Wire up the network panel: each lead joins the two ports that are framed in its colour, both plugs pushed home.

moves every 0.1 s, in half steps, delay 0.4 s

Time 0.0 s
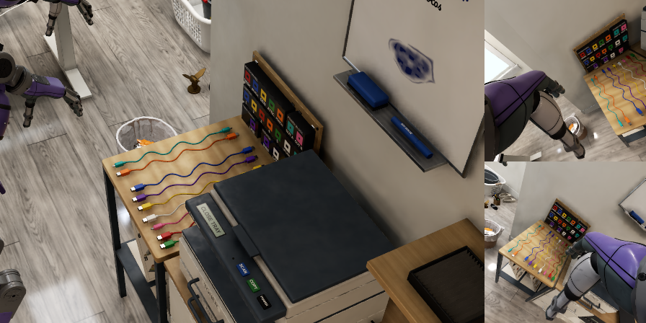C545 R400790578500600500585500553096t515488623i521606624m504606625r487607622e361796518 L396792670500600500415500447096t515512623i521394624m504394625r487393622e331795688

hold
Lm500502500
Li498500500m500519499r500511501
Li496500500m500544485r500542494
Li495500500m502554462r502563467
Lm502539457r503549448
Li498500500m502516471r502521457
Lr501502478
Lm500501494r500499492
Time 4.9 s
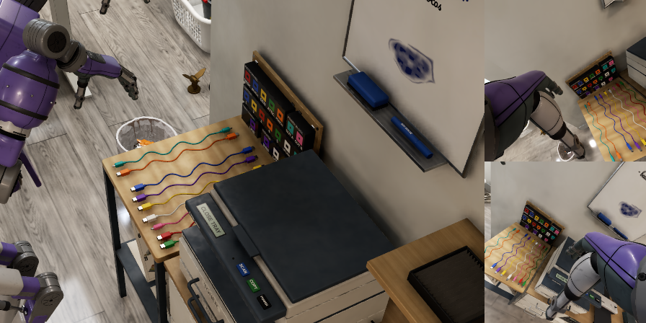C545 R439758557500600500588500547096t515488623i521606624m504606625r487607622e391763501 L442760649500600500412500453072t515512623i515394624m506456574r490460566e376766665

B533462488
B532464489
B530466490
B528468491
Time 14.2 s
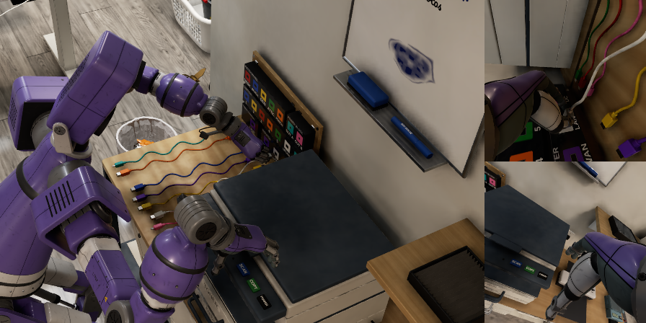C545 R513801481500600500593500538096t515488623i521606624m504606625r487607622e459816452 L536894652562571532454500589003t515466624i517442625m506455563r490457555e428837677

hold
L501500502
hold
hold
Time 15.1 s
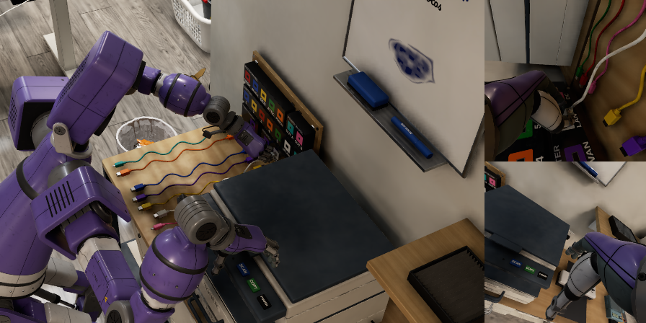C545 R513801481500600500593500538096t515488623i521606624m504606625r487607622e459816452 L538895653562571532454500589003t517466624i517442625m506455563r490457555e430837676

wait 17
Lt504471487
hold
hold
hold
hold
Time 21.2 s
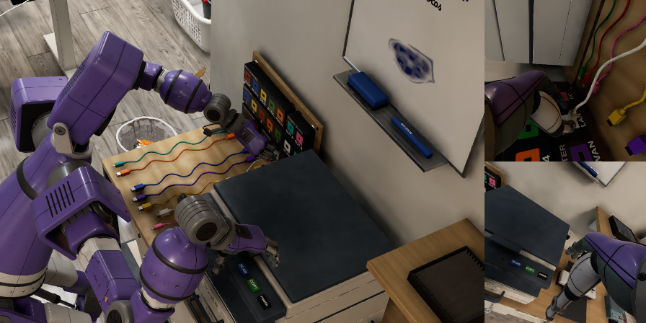C545 R513801481500600500593500538096t515488623i521606624m504606625r487607622e459816452 L537890652562571533454500589015t515474624i515432625m507456573r490459566e430832678

L490540451m500501501
L492558468
L496566484
L501568493
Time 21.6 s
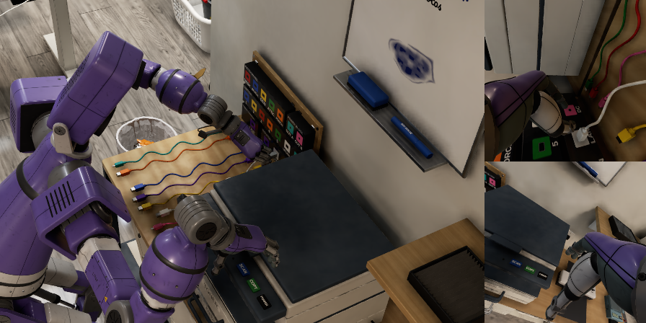C545 R513801481500600500593500538096t515488623i521606624m504606625r487607622e459816452 L535887643562571533454500589015t515475624i515432625m507456573r490459566e429831678

L507558501
L508542502
L504522503
hold
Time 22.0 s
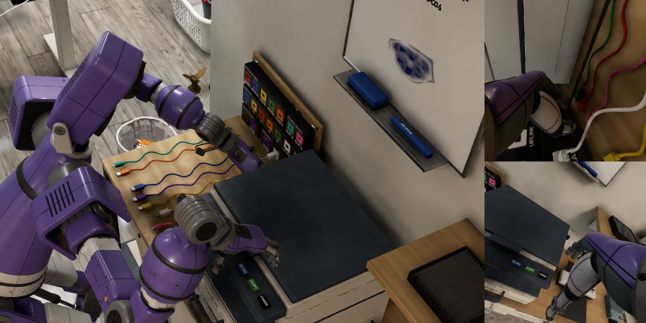C545 R513801481500600500593500538096t515488623i521606624m504606625r487607622e459816452 L533900637562571533453500589015t515475624i515432625m507457574r490459566e431842674

hold
hold
L513508507
L522518511
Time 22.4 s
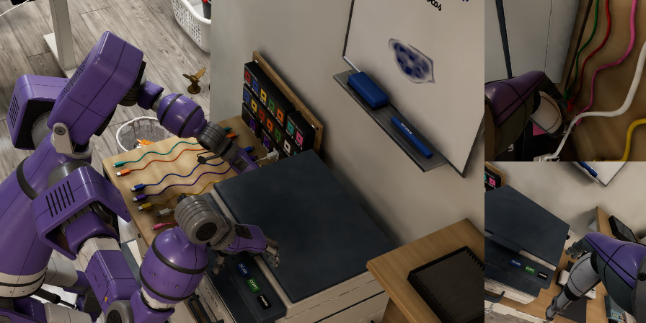C545 R513801481500600500593500538096t515488623i521606624m504606625r487607622e459816452 L534906637562571532454500589015t515475624i515432625m507457574r490459566e432845673

L520522512
L513520507
L507518505
L504520503
hold
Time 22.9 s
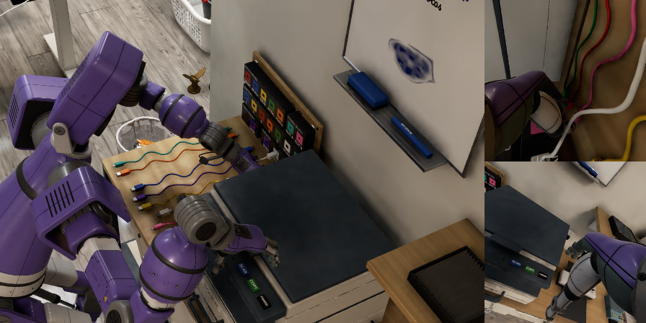C545 R513801481500600500593500538096t515488623i521606624m504606625r487607622e459816452 L537908638562571532454500589015t515475624i515432625m507457574r490459566e434844671

hold
L500500500t499500500
Lt500498500i500502500
Lt500496500i500504500
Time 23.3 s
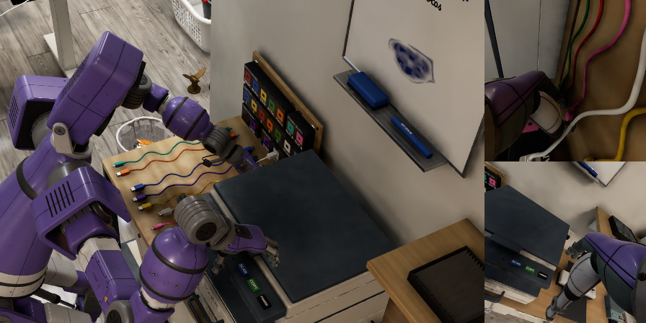C545 R513801481500600500593500538096t515488623i521606624m504606625r487607622e459816452 L538912639562571533454500589015t515475624i515432625m507457574r490459566e436845669

Li500504500
Lt500497500i500505500
Lt500497500i500505500
Lt500497500i501505500
Lt500497500i501505500
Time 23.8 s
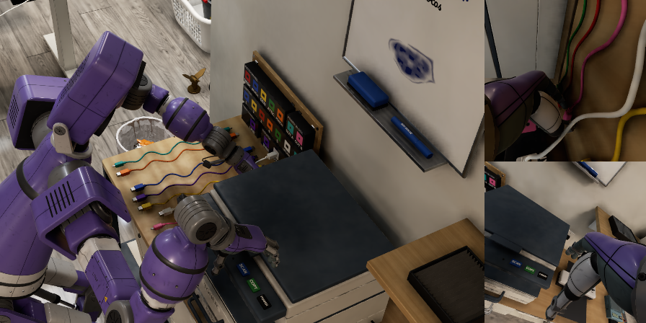C545 R513801481500600500593500538096t515488623i521606624m504606625r487607622e459816452 L538913639562571533454500589012t515473624i515434625m507457574r490459566e436845669

Lt500497500i501505500
Lt499497500i500505500
Lt500496499i501506498
Lt501485496i502516494m500500497r500500498
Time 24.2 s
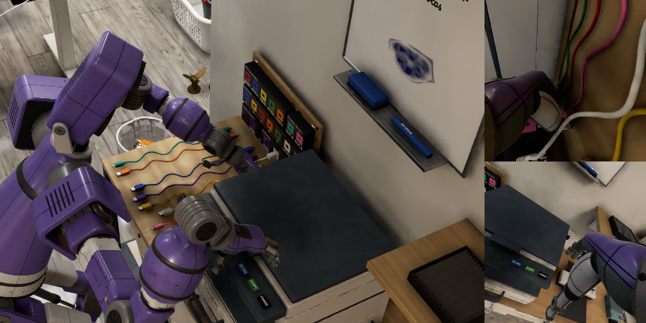C545 R513801481500600500593500538096t515488623i521606624m504606625r487607622e459816452 L538913639562571533454500589005t515468624i516441626m507457574r490459566e436845669

Lt502482494i503518493r500500497
Lt501486496i502514495m500500497r500500497
Lm500500497r500500497
Lm500500497r500500497
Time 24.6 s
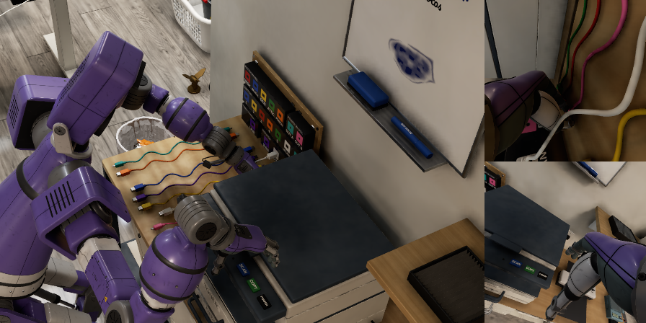C545 R513801481500600500593500538096t515488623i521606624m504606625r487607622e459816452 L538913639562571532454500589002t515468624i516443626m507457574r490459566e436845669

Lm500500497r500500497
hold
L500496500m500500497r500499497
L497478495
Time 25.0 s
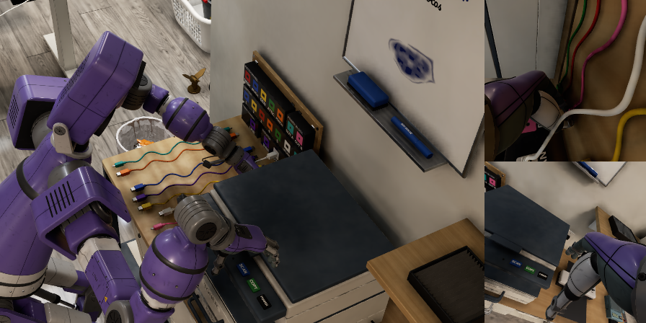C545 R513801481500600500593500538096t515488623i521606624m504606625r487607622e459816452 L538913639562571533454500589001t515467624i516444626m507457569r490459561e436845669

L493454488m500500497r500499498
L494432480e493474517
L502422478m500499498r500499499e500464513
L510432481e509466504
L518450486e514472497
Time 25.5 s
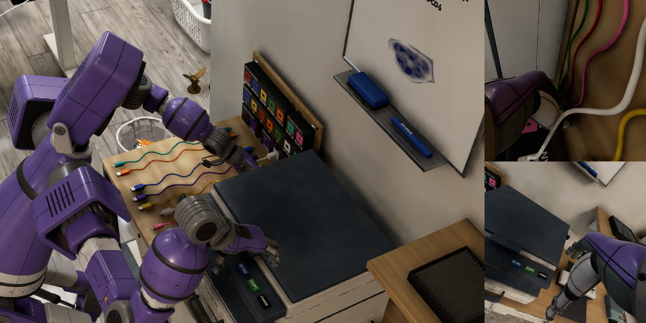C545 R513801481500600500593500538096t515488623i521606624m504606625r487607622e459816452 L538910639562571533453500589001t515467624i516444626m507457566r490458557e435844671

L526476498e519482490
L529496507e522486486
L521504509e515492490
Le507496496
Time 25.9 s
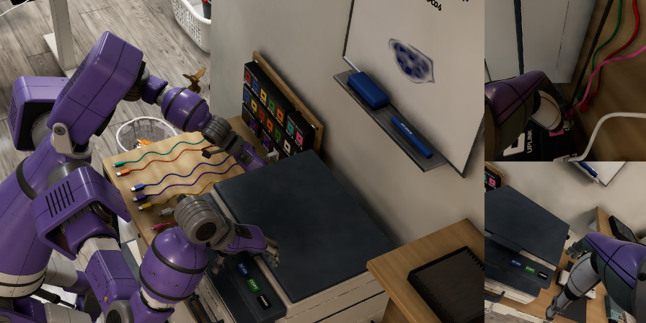C545 R513801481500600500593500538096t515488623i521606624m504606625r487607622e459816452 L539895635562571533453500589002t515467624i516444626m507456564r490457556e436838672

hold
hold
hold
L505502504
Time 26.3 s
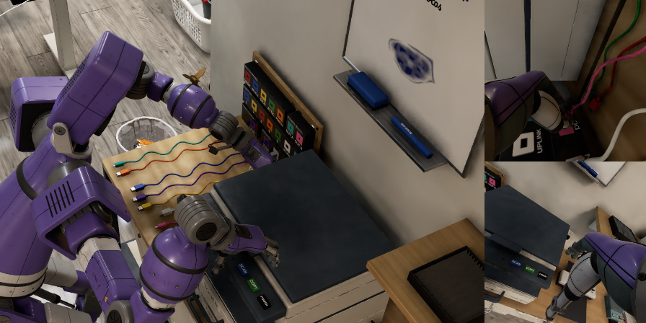C545 R513801481500600500593500538096t515488623i521606624m504606625r487607622e459816452 L543894636562571532454500589002t515467624i516444626m507455564r490457556e439836670

L509504509
L512504510
L511502508500504500500
L507500505500510500500
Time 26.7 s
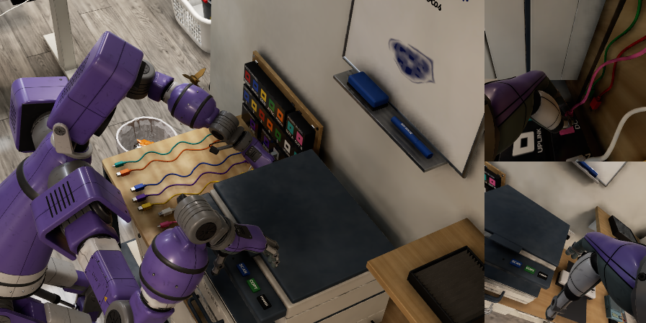C545 R513801481500600500593500538096t515488623i521606624m504606625r487607622e459816452 L544894636562571533454500589002t515467624i516444626m507455564r490457556e439836670

L508498507500512500500e511478494
L508498507t502484495i503515494m500499499e509486495
Lt501482494i503518493e505494497
Lt501479492i504520491
